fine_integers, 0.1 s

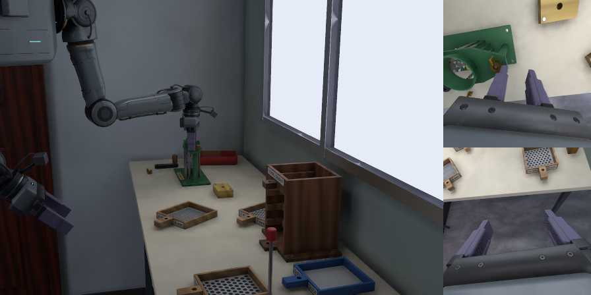R 503 -148 991, 39 63 -67, 85 -52 0, 94. L 182 649 970, 0 0 -100, 54 -84 0, 34. Base. Camera 1436 -737 1408, -61 76 -23, 78 62 0
50344,-14777,99050,-22322,-12577,-9895,9400,18215,64935,97024,-30112,-8918,-49,3392,0,0,0

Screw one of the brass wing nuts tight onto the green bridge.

50302,-14774,99034,-22322,-12575,-9894,9400,16261,64858,96989,-30117,-8951,-17,3393,-9,3,3
